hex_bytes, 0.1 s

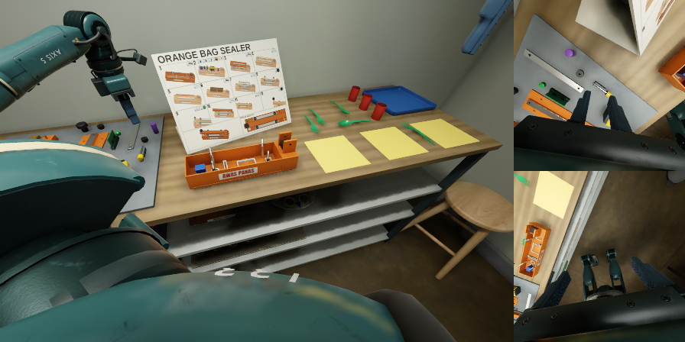R 270 47 198, 0 100 0, 82 0 -57, 110. L -361 296 508, 0 100 0, 65 0 -76, 32. Base. Head 34 46. Camera 432, 0 72 70, 100 0 0

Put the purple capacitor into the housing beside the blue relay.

80080080080080080000086670D80380A805775B60800800800800800
